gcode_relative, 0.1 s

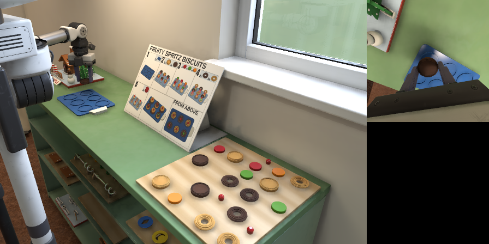R 676 433 76, -1 0 -100, 54 -84 0, 50. Camera -80 -787 560, 69 56 -46, 64 -77 0

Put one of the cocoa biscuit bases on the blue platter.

G91 G1 X0.0 Y0.0 Z0.0 A0.0 B0.0 C0.0 S47.3
